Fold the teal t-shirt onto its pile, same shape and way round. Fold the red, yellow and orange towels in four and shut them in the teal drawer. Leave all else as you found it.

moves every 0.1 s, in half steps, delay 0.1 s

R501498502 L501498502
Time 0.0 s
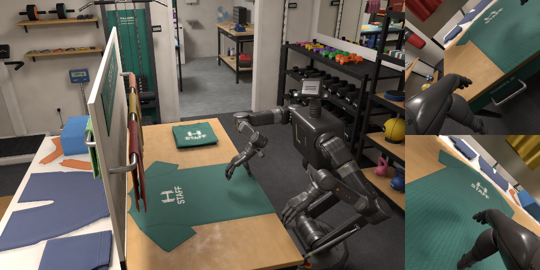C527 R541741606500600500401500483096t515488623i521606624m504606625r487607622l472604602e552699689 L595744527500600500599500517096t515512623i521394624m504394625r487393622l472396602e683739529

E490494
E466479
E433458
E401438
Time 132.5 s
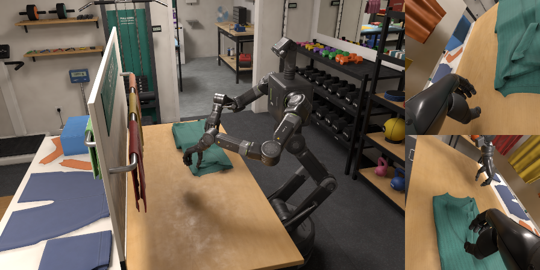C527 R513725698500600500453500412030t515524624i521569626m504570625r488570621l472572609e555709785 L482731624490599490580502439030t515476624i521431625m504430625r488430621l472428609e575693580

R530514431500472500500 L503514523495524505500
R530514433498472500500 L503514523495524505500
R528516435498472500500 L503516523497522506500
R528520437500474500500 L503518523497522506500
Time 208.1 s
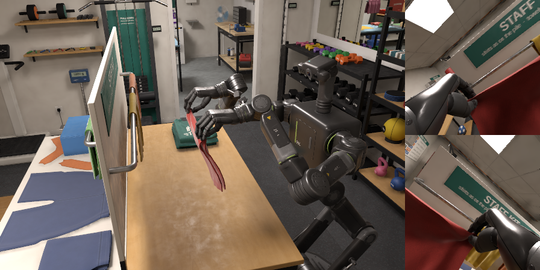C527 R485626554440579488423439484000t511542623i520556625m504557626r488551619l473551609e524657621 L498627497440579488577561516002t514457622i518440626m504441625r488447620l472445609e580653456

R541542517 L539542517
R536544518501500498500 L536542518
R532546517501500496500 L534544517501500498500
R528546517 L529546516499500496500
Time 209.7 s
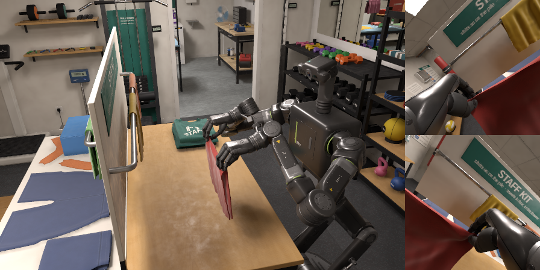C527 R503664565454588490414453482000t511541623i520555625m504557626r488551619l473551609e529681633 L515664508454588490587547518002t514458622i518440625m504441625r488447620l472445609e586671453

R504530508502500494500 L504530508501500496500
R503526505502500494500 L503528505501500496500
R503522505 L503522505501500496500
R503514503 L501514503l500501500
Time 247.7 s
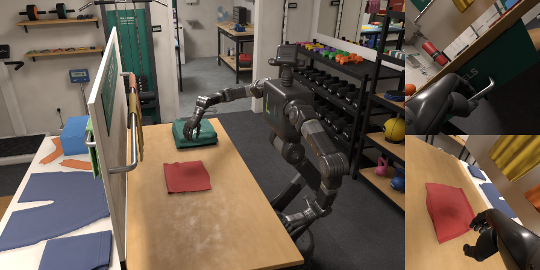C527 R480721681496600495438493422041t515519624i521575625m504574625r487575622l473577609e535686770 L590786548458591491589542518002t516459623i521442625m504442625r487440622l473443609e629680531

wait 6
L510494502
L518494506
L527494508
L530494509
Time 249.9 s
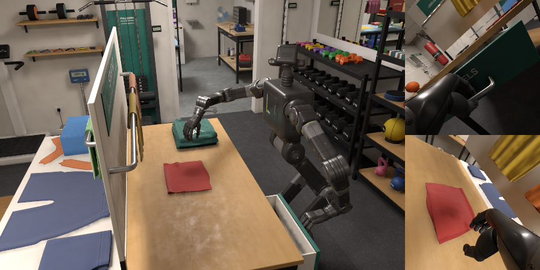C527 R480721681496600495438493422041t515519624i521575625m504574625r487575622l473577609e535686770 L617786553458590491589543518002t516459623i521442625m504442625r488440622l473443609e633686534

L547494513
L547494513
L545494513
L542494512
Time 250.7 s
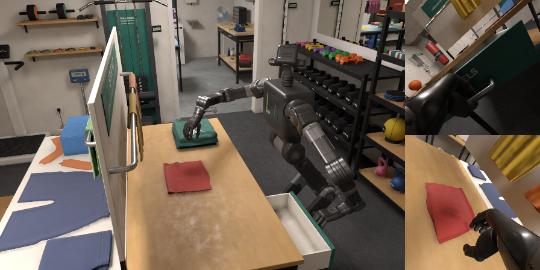C527 R480721681496600495438493422041t515519624i521575625m504574625r487575622l473577609e536686770 L633786557458590491589543518002t515459623i521442624m504442625r488440622l473443609e638692538

L528494510
L523494508
L514494507
L507494506
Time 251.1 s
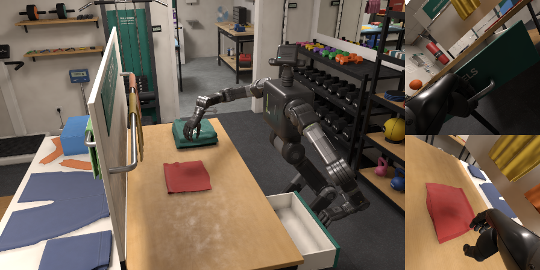C527 R480721681495600495438493422041t515519624i521575625m504574625r487575622l473577609e536686770 L638786558458590491589543518002t515459623i521442624m504442625r488440622l473443609e640694540

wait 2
Lt503473487r501507497l501502500
L504494505
L511494506
L518494507
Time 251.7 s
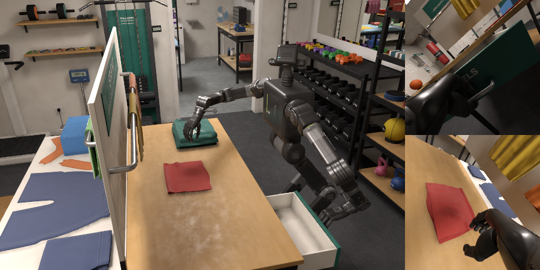C527 R480721681495600495438493422041t515519624i521575625m504574625r487575622l473577609e536686770 L639786558458590491589543518002t515459623i521442624m504442625r488440622l473443609e641694540

L521494508
L521494508
L521494508e518500507
L521494508
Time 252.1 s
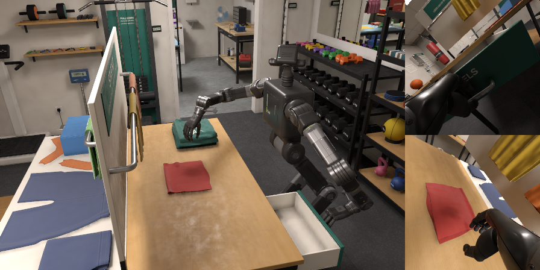C527 R480721681495600495438493422041t515519624i521575625m504574625r487575622l473577609e536686770 L643786559458590491589543518002t515459623i521443624m504442625r488440621l473444609e642695541

L521494508
L519494509
L521494508
L517494508
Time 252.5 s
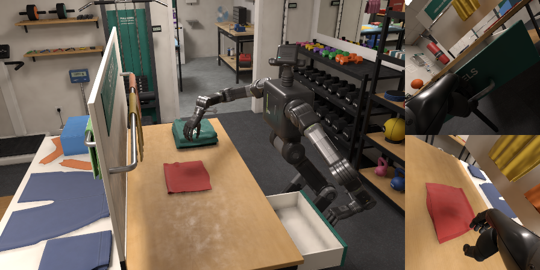C527 R480721681495600495438493422041t515519624i521575625m504574625r487575622l473577609e536686770 L647786560458590491589543518002t515459623i521443624m504442625r488440621l473444609e645696543

L509494507
hold
hold
L507494506
L514494507
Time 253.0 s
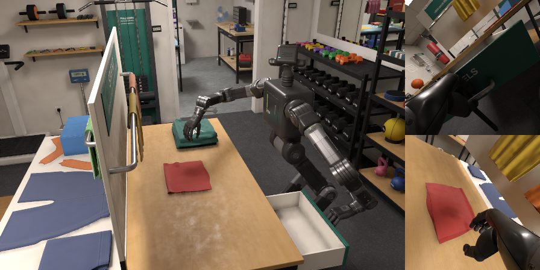C527 R480721681495600495438493422041t515519624i521575625m504574625r487575622l473577609e536686770 L648786560458590491589543518002t515459623i521443624m504442624r488441621l473444609e646697544

L518494507
L517494508t503473487i499514494r500506498l501502499
hold
L505494507
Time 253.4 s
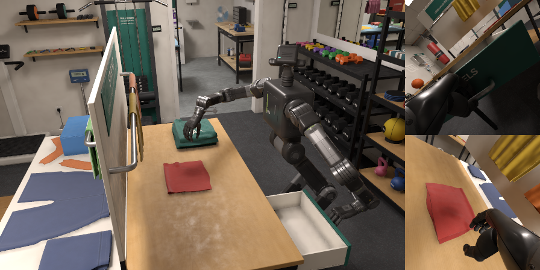C527 R480721681495600495438493422041t515519624i521575625m504574625r487575622l473577609e535686770 L651786560458590491589543518002t515459623i521443624m504442624r488441621l473444609e648698545

hold
hold
hold
L507494506e512496503
L514494507e518494506
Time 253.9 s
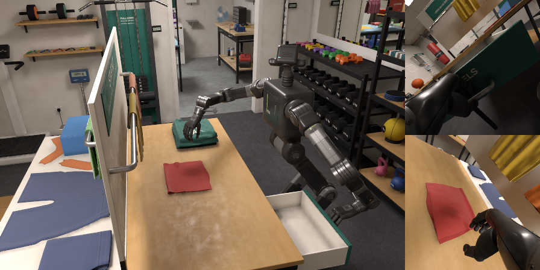C527 R480721681495600495438493422041t515519624i521575625m504574625r487575622l473577609e535686770 L652786561458590491589543518002t515459623i521443624m504442624r487441622l473444609e648698545

L519494509e518496507
L517494508e517498508
L511494506
hold
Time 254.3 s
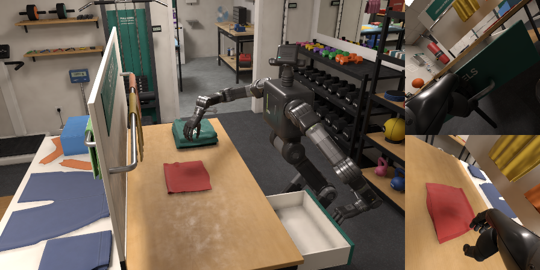C527 R480720681495600495438493422041t515519624i521575625m504574625r487575622l473577609e536686770 L655786561458590491589543518002t515459623i521443624m504442624r487441622l473444609e651697547

hold
hold
L507494506
L512494508
L517494508e517498508
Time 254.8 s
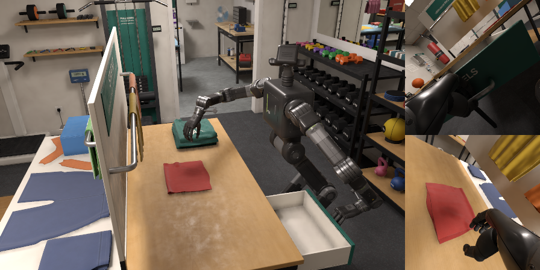C527 R480721681496600495438493422041t515519624i521575625m504574625r487575622l473577609e536686770 L655786561458590491589543518002t515459623i521443624m504442624r487441622l473444609e652697547

L517494508e519496509
L512494508
hold
hold
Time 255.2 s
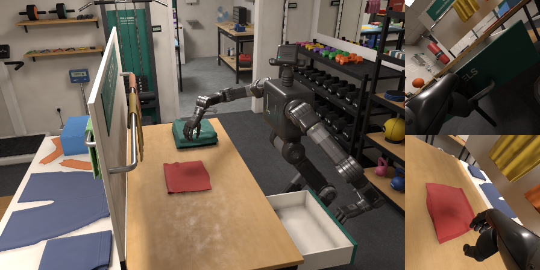C527 R481720681495600495438493422041t515519624i521575625m504574625r487575622l473577609e536686770 L658786562458590491589543518002t515459623i521443624m504442624r487441622l473444609e654697549

Lt502480491i499511496m500505498r501505498l501501500
Lt501493498i500504499m500502500r500502499
Lt500501500i500499500m500499500r500499500l500499500
Lt500501500i500499500m500499500r500499500l500498500
Lt500501499i500498499m500498499r500498500l500497500
Lt500501499i500498499m500498499r500498500l500497500
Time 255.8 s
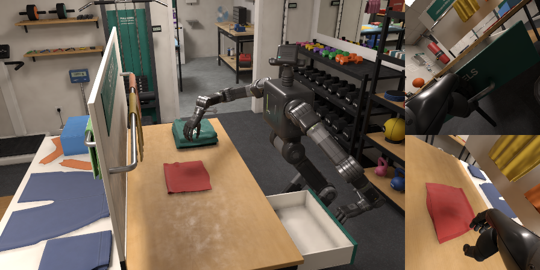C527 R480721681495600495438493422041t515519624i521575625m504574625r487575622l473577609e536686770 L658786562458590491589543518006t515462624i521441625m504441625r487439622l473443609e654697549

Lt500507500i500495500m500494500r500494500l500493500
Lt500516501i500487501m500488500r500490500l499488500
Lt500514501i500487501r500492500l500490501
Lt500509500i500493500m500495500r500496500l500492500
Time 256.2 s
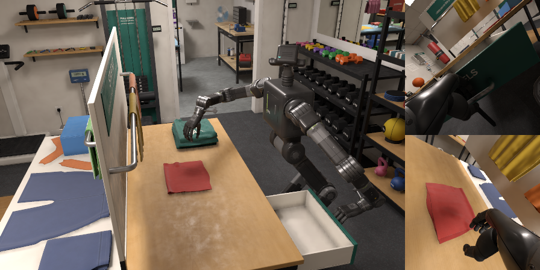C527 R480721681495600495438493422041t515519624i521575625m504574625r487575622l473577609e535686770 L658785563458590491589543519019t515468624i521434625m504434625r487433622l473435609e654697549

Lt500502500i500501500l500496500
Lm500499501
hold
hold
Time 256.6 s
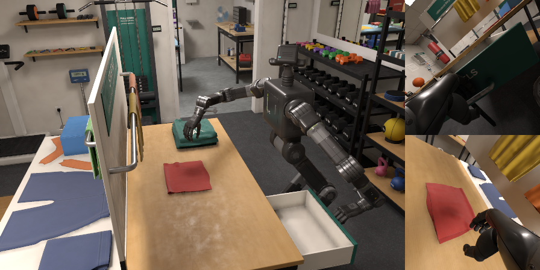C527 R480721681495600495438493422041t515519624i521575625m504574625r487575622l473577609e535686770 L659785563458590491588543519032t515477624i521429625m504430625r487429622l473427609e655697549

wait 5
Lm500498500
hold
hold
L503490501m500497501
L507480501
L512472503e515478494
L514470503m500501499e519472494
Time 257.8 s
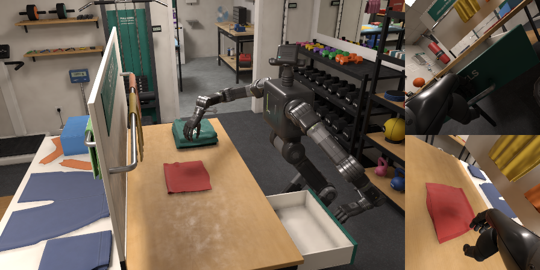C527 R480721681495600495438493422041t515519624i521575625m504574625r487575622l473577609e535686770 L659783563458590491588543519033t515476624i521429625m504428626r487429622l473427609e655696548

L514466503e515472494
L510464502e507474491
L505460502502500495500m500501500
L504456500502500490500
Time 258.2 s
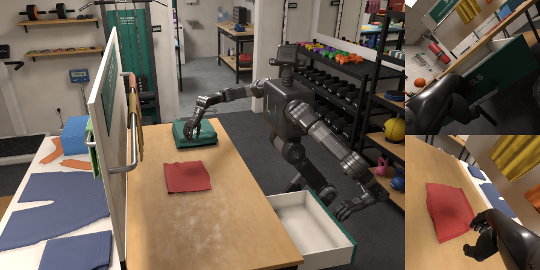C527 R480720681495600495438493422041t515519624i521575625m504574625r487575622l473577609e535686770 L662777563458591491589542518032t515476624i521429625m504429625r487429622l473427609e657690547

L504448498503500488500
L504446500503500486500
L504446498503500486500
L503446497503500486500
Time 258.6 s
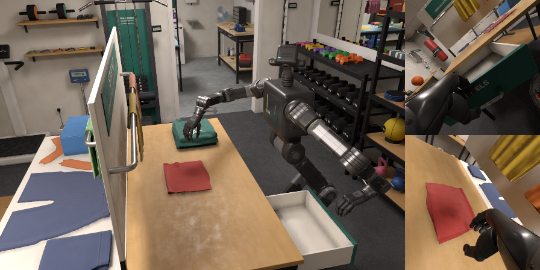C527 R480721681495600495438493422041t515519624i521575625m504574625r487575622l473577609e535686770 L664767563467594493592534519032t515476624i521429625m504430625r487429622l473427609e654681540

L500446496504500485500
L498448494504500485500
L493452490503500488500
L487458486502502490500
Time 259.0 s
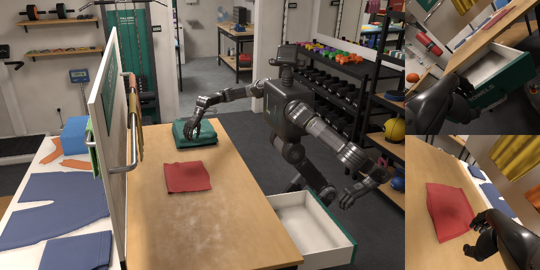C527 R480721681495600495438493422041t515519624i521575625m504574625r487575622l473577609e535686770 L665756562477597495595523520032t515476624i521429625m504430625r487429622l473427609e647672535

L476462480501502491500
L463462475501500493500
L451464471501500493500
L444468470501500493500
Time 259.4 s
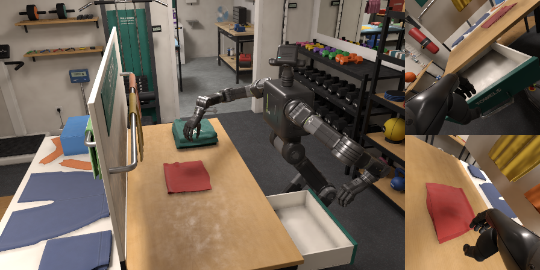C527 R480721681495600495438493422041t515519624i521575625m504574625r487575622l473577609e535686770 L661748558484599497597516520032t515476624i521429625m504430625r487429622l473427609e639662530

L441470469501500493500
L440470471501500493500e446434495
L440474478502500495500
L445476482501502497500
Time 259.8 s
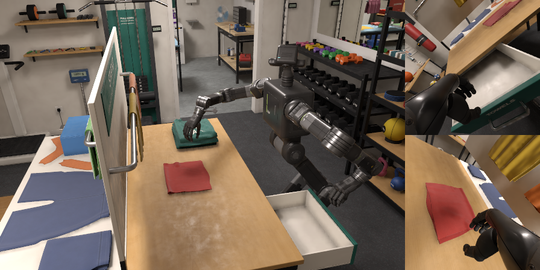C527 R480721681495600495438493422041t515519624i521575625m504574625r487575622l473577609e535686770 L649742551489599498597511520032t515476624i521429625m504430625r487429622l473427609e626650528

L448478485
L448478485500504500500
L448480485500504500500
L449482487500504500500
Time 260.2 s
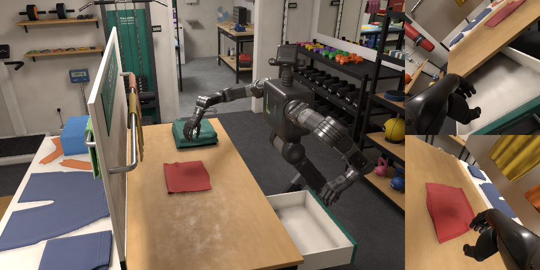C527 R480721681495600495438493422041t515519624i521575625m504574625r487575622l473577609e535686770 L638738548491600498598509519032t515476624i521429625m504430625r487429622l473427609e618639529

L449482487
L451482486500502500500
L453484487500504500500
L454486489
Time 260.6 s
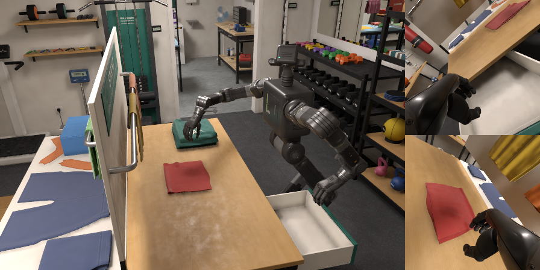C527 R480721681495600495438493422041t515519624i521575625m504574625r487575622l473577609e535686770 L628734544491600499598509517032t515476624i521429625m504430625r487429622l473427609e610631531

L455488491500502500500
L457488490500502500500
L457490492500504500500e473480514
L460492493e472486512
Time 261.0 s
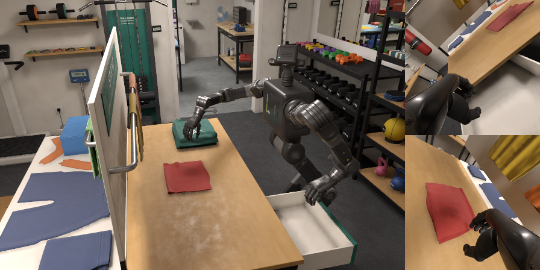C527 R480721681496600495438493422041t515519624i521575625m504574625r487575622l473577609e535686770 L618732542491600499599509515032t515476624i521429625m504430625r487429622l473427609e605625534

L465494493500502500500
L466494493
L469494494498502501500
L472494497
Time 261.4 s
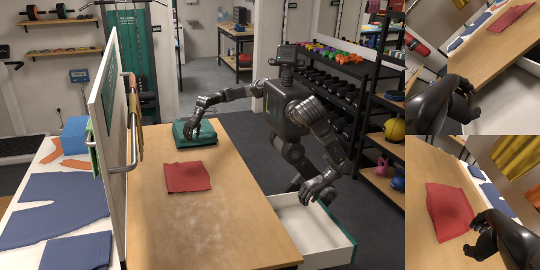C527 R480721681496600495438493422041t515519624i521575625m504574625r487575622l473577609e535686770 L611731540492600499599508513032t515476624i521429625m504430625r487429622l473427609e600621536

L484496498
hold
L498498501
hold
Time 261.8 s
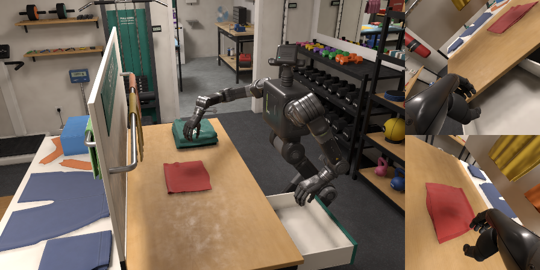C527 R480721681496600495438493422041t515519624i521575625m504574625r487575622l473577609e535686770 L607731539491600499599509512032t515476624i521429625m504430625r487429622l473427609e598619538

hold
L486492502501502502500
L472484501501504502500
L462478503499506503500
L458478503499506503500
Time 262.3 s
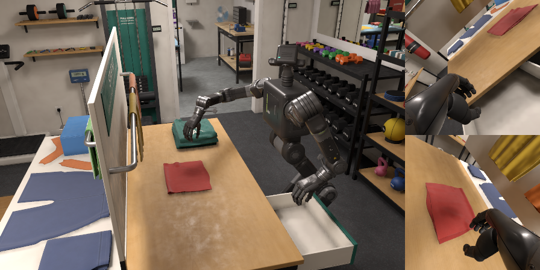C527 R480721681496600495438493422041t515519624i521575625m504574625r487575622l473577609e536686770 L603729539490599499599510510032t515476624i521429625m504430625r487429622l473427609e597618539

L452476505500506504500e475476524
L450474506500504504500e474474526
L447472508500506504500e478472529
L444472507500508504500e493464529
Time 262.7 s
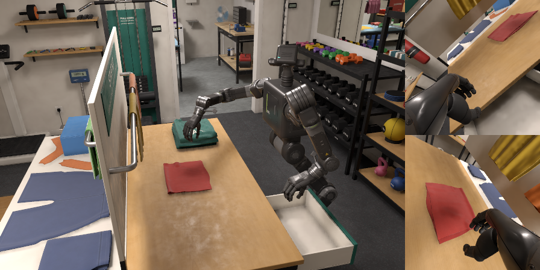C527 R480721681496600495438493422041t515519624i521575625m504574625r487575622l473577609e535686770 L593724540487599499599513507032t515476624i521429625m504430625r487429622l473427609e592612544

L441472510501508506500e519456529
L438472513501506506500e538452527
L436472514501506506500e548456525
L435472515501508506500e550462520
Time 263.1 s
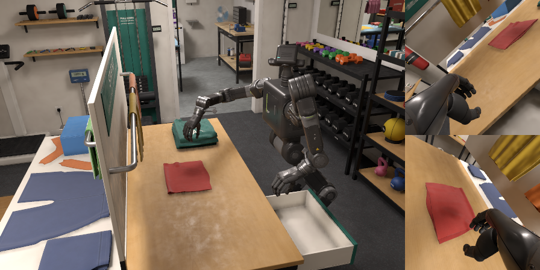C527 R480721681496600495438493422041t515519624i521575625m504574625r487575622l473577609e535686770 L580719542483599500599517501032t515476624i521429625m504430625r487429622l473427609e594603550

L431474517501510506500e554472514
L432476518498510505500e553480508
L431478521497510503500e552488504
L430478525496512502500e548494499
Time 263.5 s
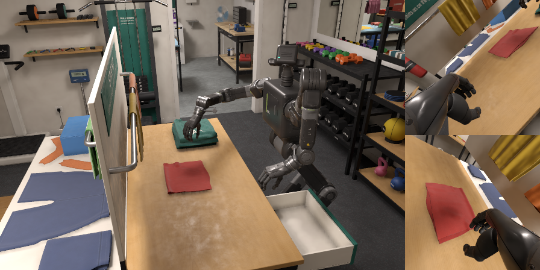C527 R480721681496600495438493422041t515519624i521575625m504574625r487575622l473577609e535686770 L565714546480598501598520494032t515476624i521429625m504430625r487429622l473427609e605597554

L431478527496514500500e541502495
L429478528496516500500e536510487
L428480531496516500500e533520480
L431482532496516500500e528528473
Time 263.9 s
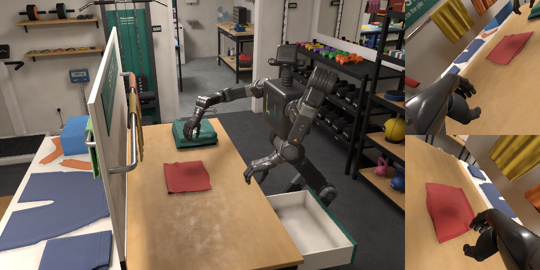C527 R480721681496600495438493422041t515519624i521575625m504574625r487575622l473577609e536686770 L551710551481598500597519483032t515476624i521429625m504430625r487429622l473427609e614597552

L433482535496516500500e512528473
L435482536496514500500
L438484538496514500500
L441488540496514500500
